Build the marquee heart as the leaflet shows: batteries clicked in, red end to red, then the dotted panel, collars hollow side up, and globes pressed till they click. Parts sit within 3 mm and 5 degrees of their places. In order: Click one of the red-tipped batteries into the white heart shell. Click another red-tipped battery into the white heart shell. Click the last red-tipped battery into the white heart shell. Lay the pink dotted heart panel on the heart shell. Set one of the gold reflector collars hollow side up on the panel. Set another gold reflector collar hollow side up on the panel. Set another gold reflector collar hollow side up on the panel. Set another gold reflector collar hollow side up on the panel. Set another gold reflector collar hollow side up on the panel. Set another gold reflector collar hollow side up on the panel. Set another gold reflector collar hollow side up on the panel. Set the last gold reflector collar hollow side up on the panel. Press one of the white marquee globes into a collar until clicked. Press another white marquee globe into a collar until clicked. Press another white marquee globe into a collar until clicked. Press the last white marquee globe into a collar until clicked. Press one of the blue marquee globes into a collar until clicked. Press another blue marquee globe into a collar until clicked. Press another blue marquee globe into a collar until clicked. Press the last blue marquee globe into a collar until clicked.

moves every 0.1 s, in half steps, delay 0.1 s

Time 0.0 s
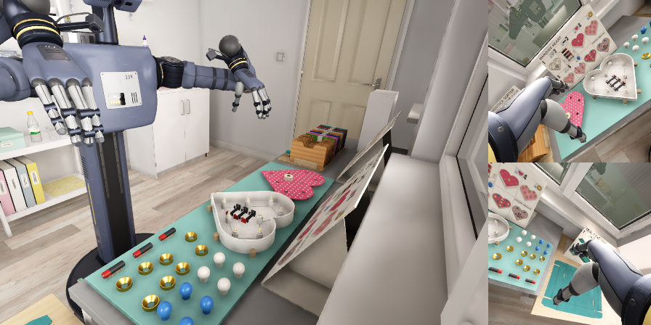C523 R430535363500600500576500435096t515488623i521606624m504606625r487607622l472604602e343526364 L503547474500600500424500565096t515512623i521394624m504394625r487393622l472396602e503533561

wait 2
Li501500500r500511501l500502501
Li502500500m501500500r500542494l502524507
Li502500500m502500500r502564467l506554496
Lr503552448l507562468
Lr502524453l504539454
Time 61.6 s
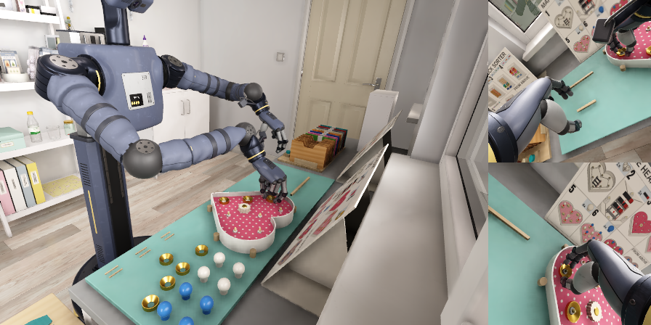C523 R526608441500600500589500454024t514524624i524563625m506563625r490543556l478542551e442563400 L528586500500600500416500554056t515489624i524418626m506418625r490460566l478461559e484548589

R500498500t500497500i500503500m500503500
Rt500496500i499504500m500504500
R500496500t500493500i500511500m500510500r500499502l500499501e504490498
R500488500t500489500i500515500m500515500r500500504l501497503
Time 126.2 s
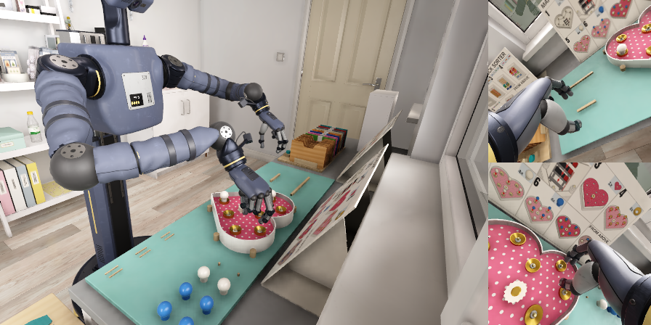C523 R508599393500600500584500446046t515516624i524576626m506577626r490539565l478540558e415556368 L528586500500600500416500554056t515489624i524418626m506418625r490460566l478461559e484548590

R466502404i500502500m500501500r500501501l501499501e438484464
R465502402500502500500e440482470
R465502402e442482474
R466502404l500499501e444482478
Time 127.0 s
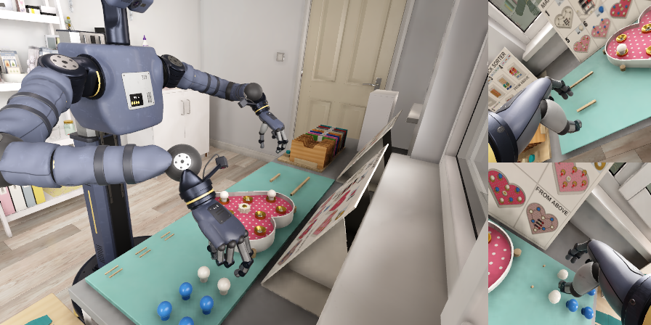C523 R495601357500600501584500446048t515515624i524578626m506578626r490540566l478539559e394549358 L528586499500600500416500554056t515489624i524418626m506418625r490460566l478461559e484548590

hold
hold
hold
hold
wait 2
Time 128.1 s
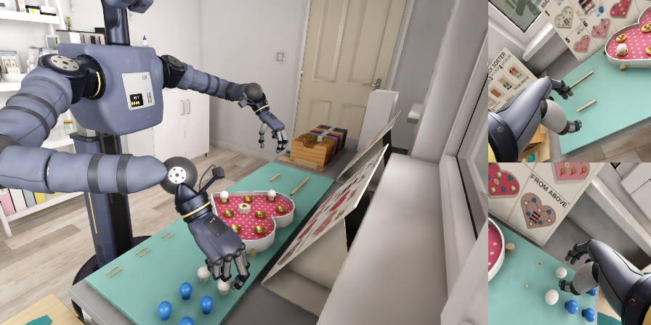C523 R495607356500600500584500446039t515519625i524573626m506573626r490540566l478539559e393552359 L528586500500600500416500554056t515489624i524418626m506418625r490460566l478461559e484548589

R500520500t500505500i500494500m500494500
R500512500t500504500i500494500m500494500
R500506500t500505500i500494500m500494500
Rt500505500i500494500m500494500
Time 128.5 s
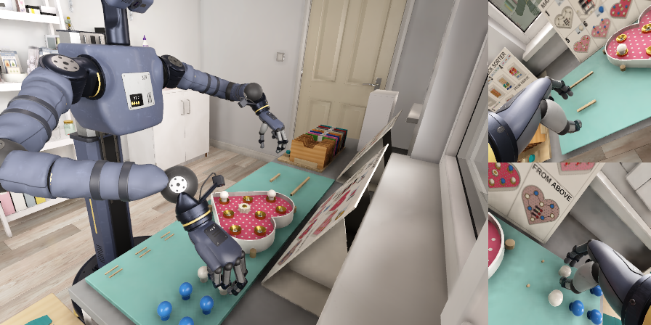C523 R495610356501600500584500446025t515525625i524565626m506565626r490540566l478539559e394553360 L528586500500600500416500554056t515489624i524418626m506418625r490460566l478461559e484548589

Rt500505500i500494500m500494500
Rt500505500i500494500m500494500
Rt500501500m500499500
Rt500506498i499497498m500497498
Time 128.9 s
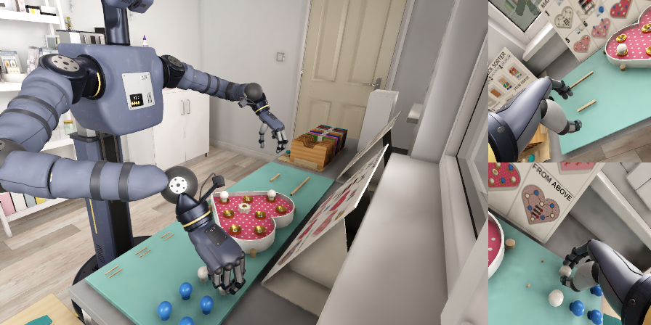C523 R495610356501600500584500446019t515526625i524560626m506562626r490540566l478539559e394553360 L528586500500600500416500554056t515489624i524418626m506418625r490460566l478461559e484548589

Rt501512497i499496498m500496497r500500497l501501498
R500498500t501516496i499495498m500494497
R500490500i499494498r500500497l501501497
R500480500i498492498m499493498r500500497l501500498
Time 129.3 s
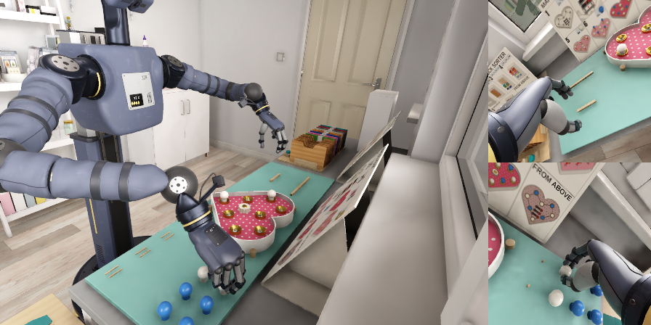C523 R495609356501600500584500446017t515529625i524561626m507561625r490540563l479540557e394553359 L528586500500600500416500554056t515489624i524418626m506418625r490460566l478461559e484548589

R500464504l501500498
R503452512r500500497l500500498
R513450539
R525456569r500501497l500500498
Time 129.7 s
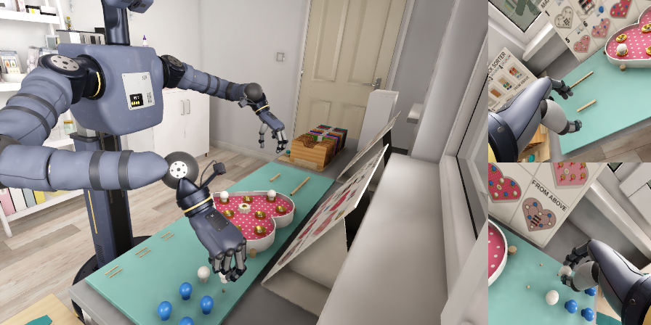C523 R497599362501600500584499446017t515529625i523560626m506561626r490540560l479540554e395550359 L528586499500600500416500554056t515489624i524418626m506418625r490460566l478461559e484548589

R532474588e547502513
R534492594r500501497l500501498
R534500596
R535500598
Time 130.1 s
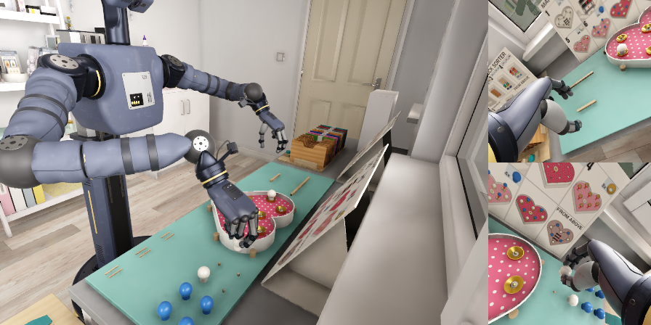C523 R503597380501600500584500446017t515529625i523560626m506561626r490541557l478541552e406553363 L528586500500600500416500554056t515489624i524418626m506418625r490460566l478461559e484548589

R535500598r500501499l500501499
R535500598e565512538
R535500598e567508542
R534500594r499501499l500500499
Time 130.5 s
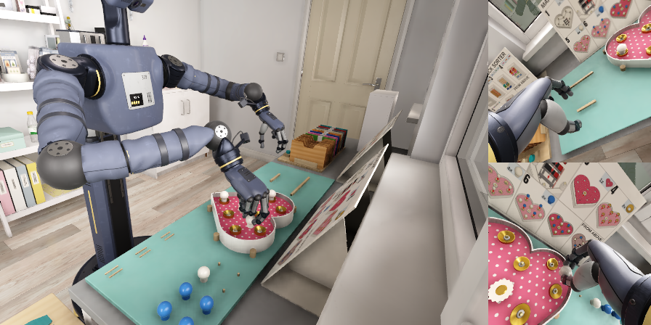C523 R511597404501600500584500446017t515529625i523560626m506561626r490542556l478542551e420556372 L528586500500600500416500554056t515489624i524418626m506418625r490460566l478461559e484548589

R527502582
R522502565
R515506543
R510508527
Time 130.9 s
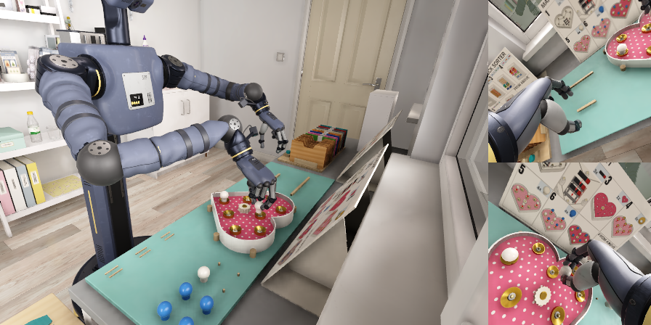C523 R516598416501600500584499446017t515529625i523560626m506561626r489543556l478542551e430558380 L528586500500600500416500554056t515489624i524418626m506418625r490460566l478461559e484548589

R503508514
R500502504
hold
hold
hold
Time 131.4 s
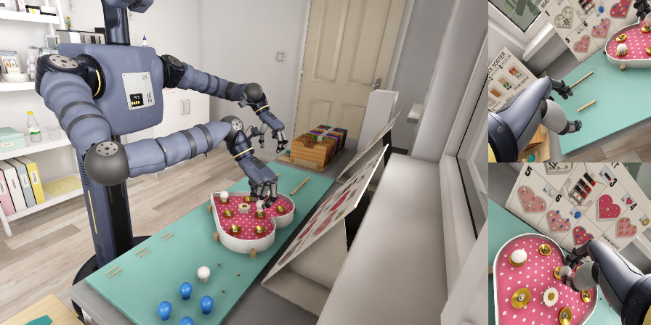C523 R516598418501600500584500446017t515529625i523560626m506561626r489543556l478542551e431559382 L528586500500600500416500554056t515489624i524418626m506418625r490460566l478461559e484548589

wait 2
R502510498t501520493i499489496m500491496
R502518498498500498500t502526491i498487495m500488495
R500520500m500488494
R500520500t502526491i497486495m499486494
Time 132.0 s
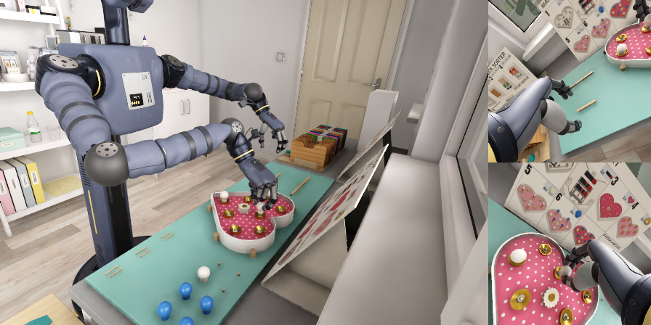C523 R517601418501600499584498446016t515529624i524560626m506561626r489543556l478542551e430560382 L528586500500600500416500554056t515489624i524418626m506418625r490460566l478461559e484548589

R500520500
R500520500
R500528498e498504500
R500534498t504527490m500488494r500501500
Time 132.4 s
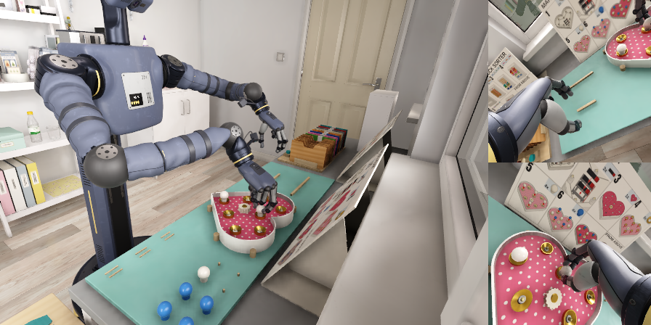C523 R517603418503600499584497446015t514529624i524559625m505560625r489543556l478542551e430561382 L528586500500600500416500554056t515489624i524418626m506418625r490460566l478461559e484548589

hold
hold
R498522496
R498514496
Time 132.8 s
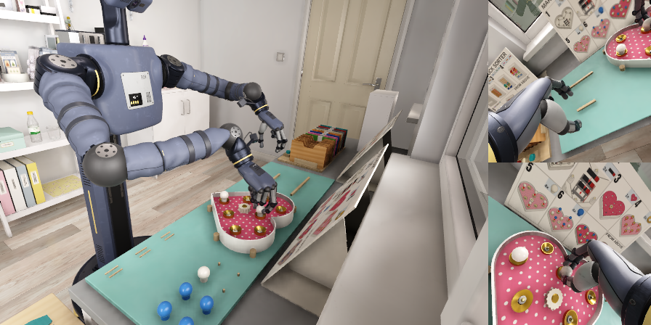C523 R517603418503600499584497446015t514529624i524559625m505560625r490543556l478542551e430560382 L528586500500600500416500554056t515489624i524418626m506418625r490460566l478461559e484548589

R500512498 L504502498
R498512498500500502500
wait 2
R500508498t502514497i499493498m500493498
R500502498t500501500i500499500m500499500
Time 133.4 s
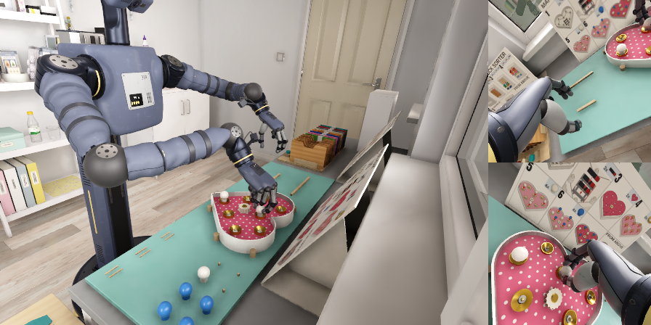C523 R517603418502600500584498446016t514529624i524559626m505560625r490543556l478542551e430560382 L528586500500600500416500554056t515489624i524418626m506418625r490460566l478461559e484548589

R500502498t500499500i500502500m500501500
R498502498t500498500i500503500m500503500
Rt500497500i500504500m500504500
R500498498t500493500i500511500m500509500r500499502l500499501
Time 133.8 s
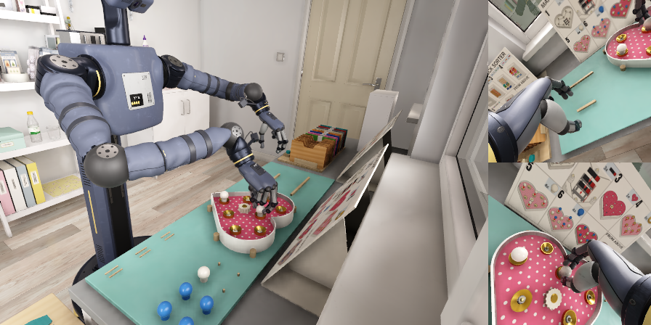C523 R517603418501600500584499446022t514526625i524562626m505563625r490543556l478542551e430560382 L528586500500600500416500554056t515489624i524418626m506418625r490460566l478461559e484548589

R500488500t500487500i499519499m500515500r500500504l501497503
R498478498t501491500i500514500m501513500r500499504l501498505
R489472485r501497504
R478470465i500501500r500497504
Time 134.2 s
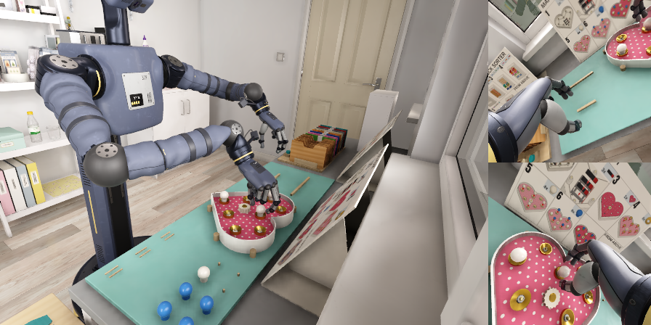C523 R516599416501600500584499446048t515515625i524579626m506577625r490542560l478539555e429559380 L529586500500600500416500554056t515489624i524418626m506418625r490460566l478461559e484548589

R462480440r500500503l500501503
R451494421r500501504e434484444
R446500411r500500502l501500502
R444500411r500500502l501500501
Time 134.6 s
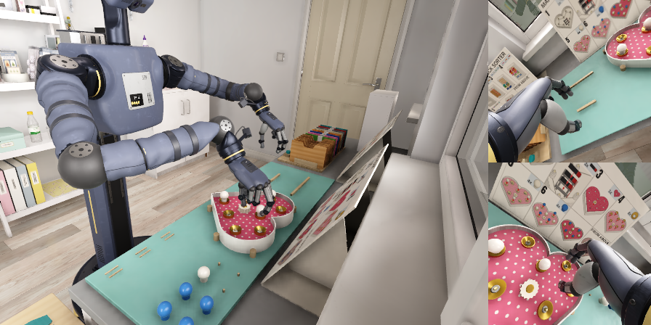C523 R507596403502600499584498446048t515515625i524579625m506578625r490541564l478540558e416556369 L528586500500600500416500554056t515489624i524418626m506418625r490460566l478461559e484548590

R444500413500500502500r500499501l500500501
R444500413l500500501
R446500413
R444500413e420470469
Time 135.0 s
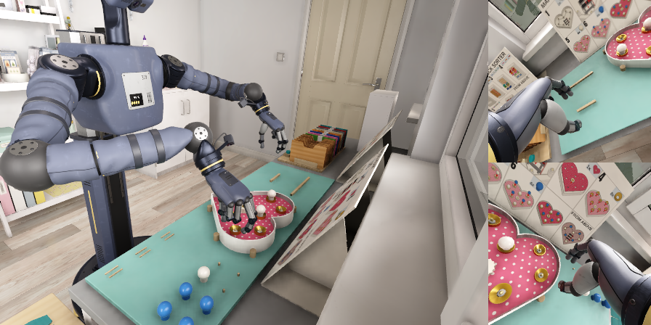C523 R494597381501600499584499446048t515515625i524579625m506578625r490540566l478540559e399552361 L528586500500600500416500554056t515489624i524418626m506418625r490460566l478461559e484548590

R444504415
R449510419502500502500
R464524444
R484532471
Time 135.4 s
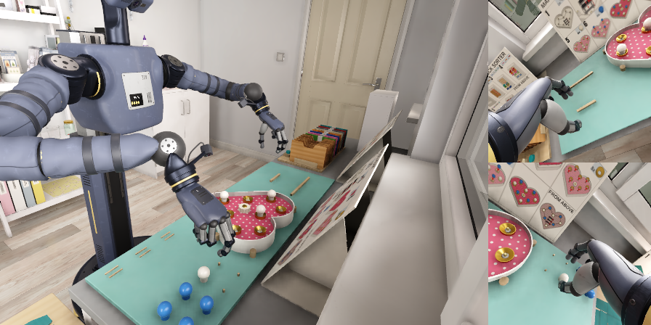C523 R483599365500600500584500446048t515515625i524579625m506578625r490540566l478540559e384547357 L528586500500600500416500554056t515489624i524418626m506418625r490460566l478461559e484548590

R495522490
hold
R498500500
hold
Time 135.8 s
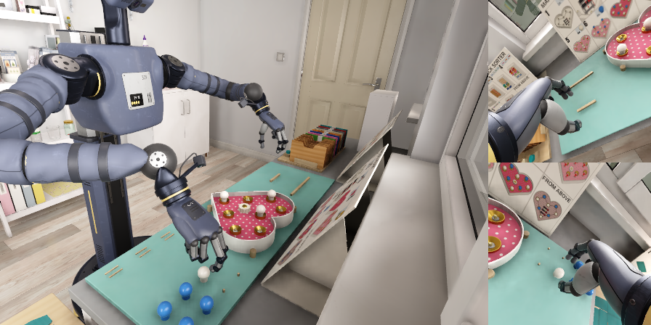C523 R483602363500600500584500446048t515515625i524579625m506578625r490540566l478540559e383548357 L528586500500600500416500554056t515489624i524418626m506418625r490460566l478461559e484548590

hold
hold
hold
R502516500t500505500i500495500m500495500
R502530500
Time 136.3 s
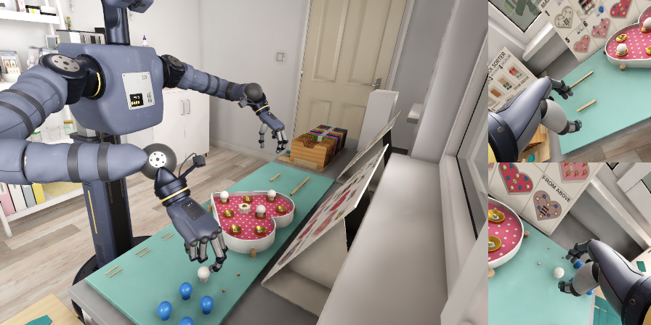C523 R483602363500600500584500446048t515515625i524579625m506578625r490540566l478540559e383548357 L528586500500600500416500554056t515489624i524418626m506418625r490460566l478461559e484548589

R502534500t500505500i500495500m500495500
R502528500t500505500i500495500m500495500
R500520500t500505500i500495500m500495500
R500512502t500505500i500495500m500495500
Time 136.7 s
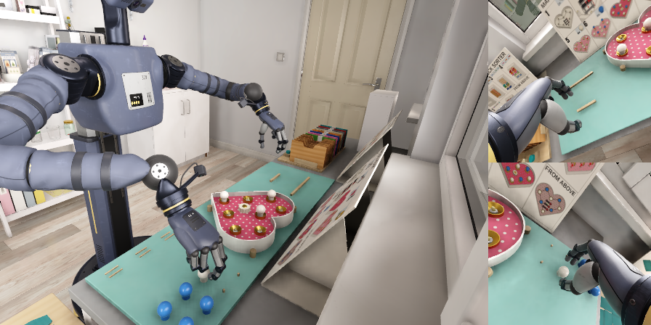C523 R483609363500600500584500446033t515522625i524571625m506570625r490540566l478540559e384551358 L528586500500600500416500554056t515489624i524418626m506418625r490460566l478461559e484548589

Rt500505500i500495500m500495500
R500502500t500505500i500495500m500495500
Rt500505500i500495500m500495500
Rt500505500i500495500m500495500
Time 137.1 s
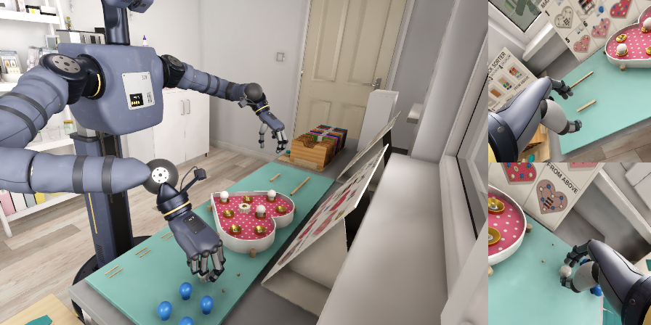C523 R483610363500600500584500446022t515528625i524565626m506564626r490540566l478540559e384551358 L528586500500600500416500554056t515489624i524418626m506418625r490460566l478461559e484548589

Rt500501500i500495500m500495500
Ri500494500m500499500
Rt500505499i500498500m500498499
Rt501512497i499498499m500497498r500501499l501500499
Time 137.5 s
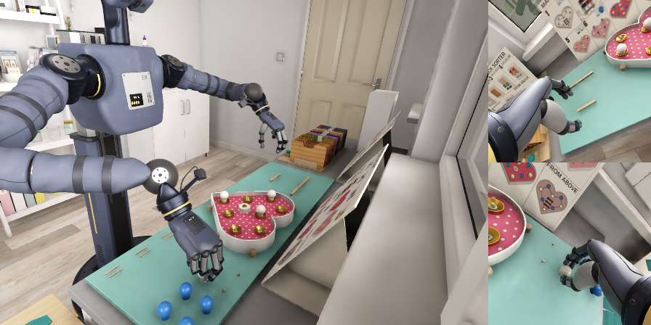C523 R483610363500600500584500446019t515527625i524561626m506562626r490540566l478540559e384551358 L528586500500600500416500554056t515489624i524418626m506418625r490460566l478461559e484548589

R498492500t501514496i499498498m500496498r500500497l501500497
R500482500t501512497i499496498m500495498
R502466502i499494498m500494498r500500497
R505454510t500510498r500500497l500500498
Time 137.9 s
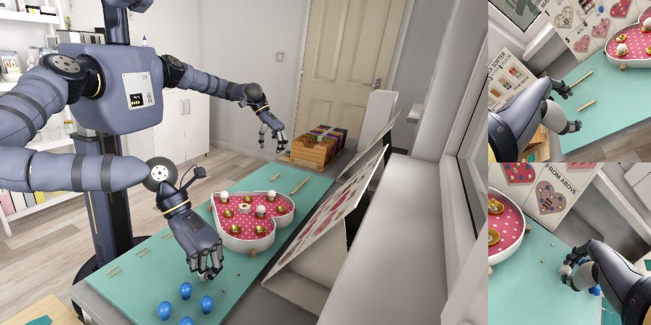C523 R483606363500600500584500446017t516530624i524562625m507563626r490540563l479540556e384550357 L528586499500600500416500554056t515489624i524418626m506418625r490460566l478461559e484548589

R514450533l500500498e520486497
R526454558r500500497l500500498
R535472576r500500497l500501498
R538490584t501512497l500501498
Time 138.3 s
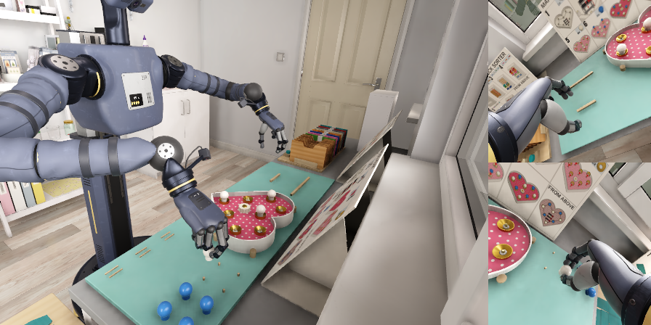C523 R488597375500600500584500446017t515529625i524562625m507562626r490540559l479540554e391549358 L528586500500600500416500554056t515489624i524418626m506418625r490460566l478461559e484548589

R538498588
R538500586r500501498l500501498
R533502574
R526504558
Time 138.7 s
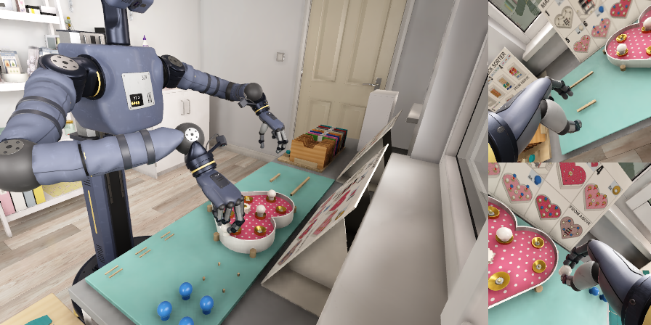C523 R496597393500600500584500446017t515530625i524562625m507562626r490541557l478541552e406555364 L528586500500600500416500554056t515489624i524418626m506418625r490460566l478461559e484548589

R519506539r499501499e533506516
R512508523
R505504512
R500504504500498500500m499494498r500502499
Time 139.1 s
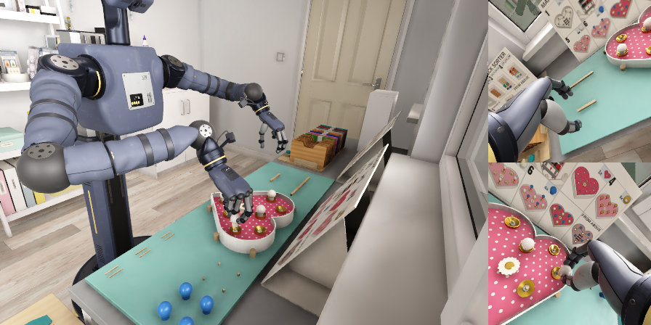C523 R499598399500600500584500446017t515530625i524562625m507562626r490541556l478542551e411556367 L528586500500600500416500554056t515489624i524418626m506418625r490460566l478461559e484548589

hold
R498500498
hold
hold
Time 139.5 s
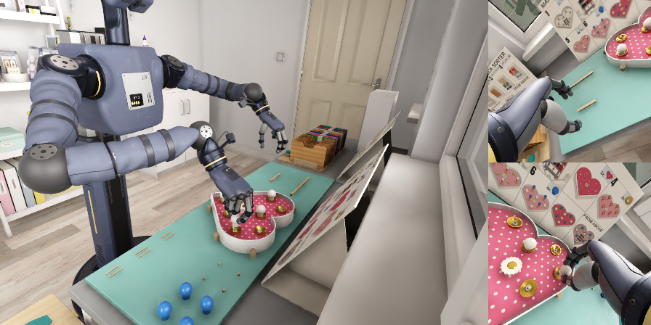C523 R499598399500600500585500447017t515530625i524562625m506562626r490543556l478542551e410556366 L528586500500600500416500554056t515489624i524418626m506418625r490460566l478461559e484548589

hold
R500510500498500500500t501517495i499492498m500492497r500500501
R500518498t502521493i499490497m500490496
R500520498
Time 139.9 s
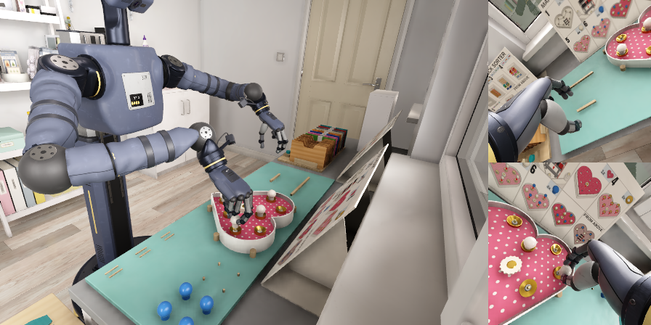C523 R499601399500600499585500447016t516530625i524561626m506562626r490543556l478542551e410557367 L528586500500600500416500554056t515489624i524418626m506418625r490460566l478461559e484548590

R500518500t502521493m500489496r500500499
R500520500m500489495
R500522500
R498528500t502524492i498489496m499489495
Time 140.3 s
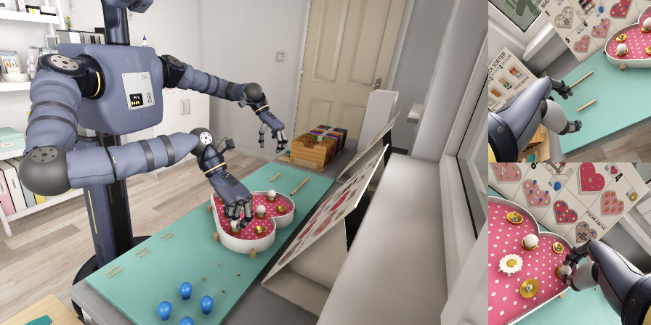C523 R499603399501600499585499447016t516530625i524561625m507561625r490543556l478541551e410558367 L528586500500600500416500554056t515489624i524418626m506418625r490460566l478461559e484548590

R498534498t502526491i497488496m499488495
R498532498500500502500t502528490i497488496m499487495
R498530498
R498522496
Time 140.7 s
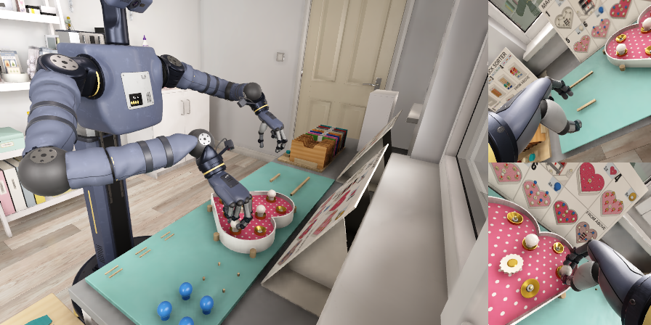C523 R499603399502600499585498447016t515530625i524561625m506561625r490543556l478541551e409559367 L528586500500600500416500554056t515489624i524418626m506418625r490460566l478461559e484548589

R498514496
hold
R498514498
hold
hold
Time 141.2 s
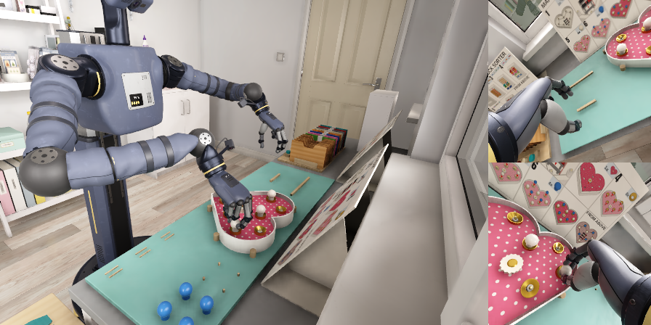C523 R499603399501600499585498447016t515530625i524561625m506561625r490543556l478541551e410559367 L528586500500600500416500554056t515489624i524418626m506418625r490460566l478461559e484548590

R500508498t502521493i499490497m500490496
R500502498t501507498i500497499m500497499
Rt500499500i500501500m500501500
R500502498t500498500i499502500m500502500
Rt500497500i499504500m500504500
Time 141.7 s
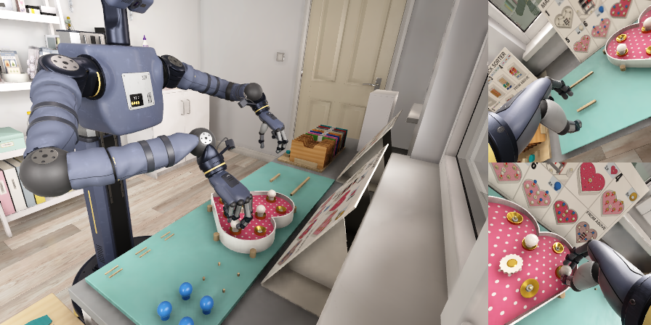C523 R499603399500600499585499447019t515528625i524562625m506562625r490543556l478541551e410559367 L528586500500600500416500554056t515489624i524418626m506418625r490460566l478461559e484548589

R498498498t500497500i500504500m500504500
R498490498t500489500i500513500m500512500r500500503l500500503
R500478496t500488500i500514500m500514500r500499504l500499503
R497472480t500491500r500498507l501498506
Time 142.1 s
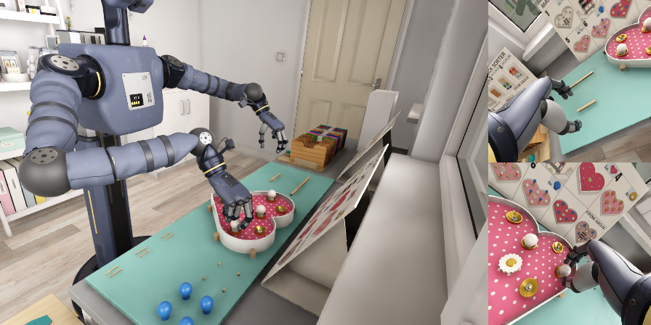C523 R499601398500600499585499447040t515519625i524574626m506573626r490542558l478541553e410558367 L528586499500600500416500554056t515489624i524418626m506418625r490460566l478461559e484548589

R489470459r500499504l500499504e477474479
R481480429i500501500r500501504e458470473
R478492405r500500502l500500502e444474472
R475500393r500500502e440476474
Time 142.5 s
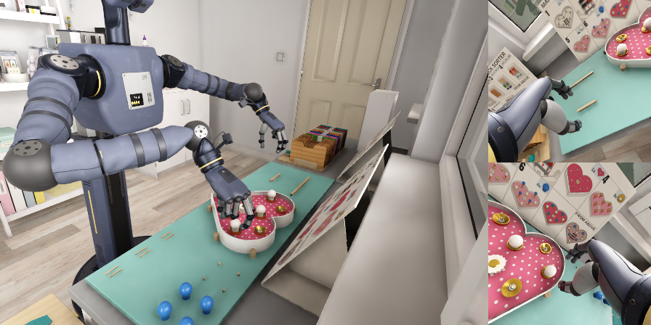C523 R496596387500600499585499447049t515515625i524579625m506579625r490542563l478540557e401552361 L528586500500600500416500554056t515489624i524418626m506418625r490460566l478461559e484548589

R475500393e442476478
R475500395500502500500r500499501l501500501e447478481
R475500397r500499501
R475504395
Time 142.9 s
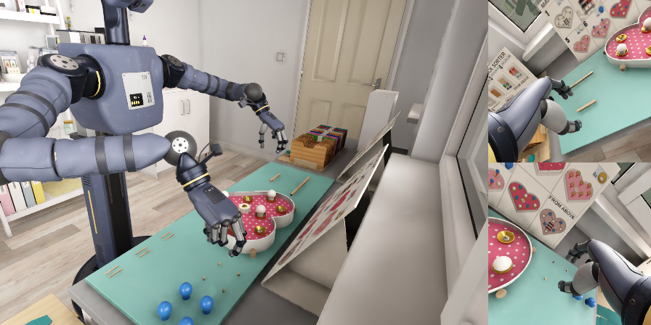C523 R491597363500600499584500446049t515515625i524578625m506579625r490541565l479540559e390547357 L528586500500600500416500554056t515489624i524418626m506418625r490460566l478461559e484548590

R477510401502500500500r500500501l500499501
R484522433r500500501
R492532466
R497524488
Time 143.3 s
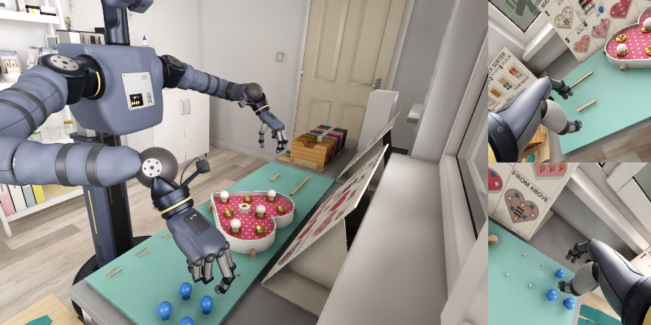C523 R487601345500600500584500446049t515515625i524578625m506579625r490540566l479539560e385547356 L528586499500600500416500554056t515489624i524418626m506418625r490460566l478461559e484548590

hold
hold
hold
hold
hold
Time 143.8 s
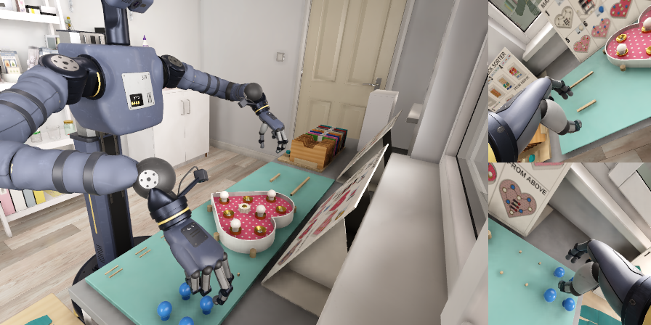C523 R487602345500600500584500446049t515515625i524578625m506579625r490540566l479539560e385547357 L528586500500600500416500554056t515489624i524418626m506418625r490460566l478461559e484548589

hold
R500516500t500506500i500495500m500495500
R502530498
R502534498i500495500m500495500
R504528498t500505500i500495500m501495500
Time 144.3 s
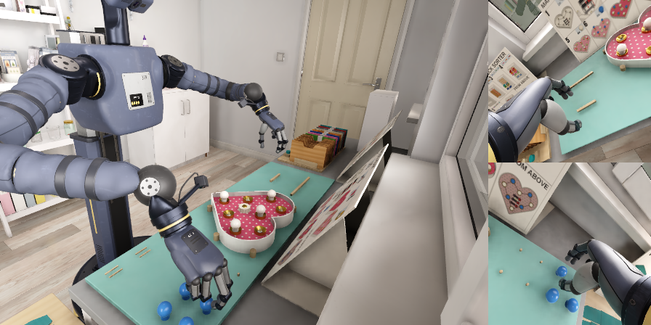C523 R487607344500600500584500446039t515520625i524574625m506574625r490540566l479539560e386549357 L528586500500600500416500554056t515489624i524418626m506418625r490460566l478461559e484548589

R502520500t500505500i500495500m501495500
R500512500t500505500i500495500m500495500
Rt500506500i500495500m500494500
Rt500506500i500495500m500495500
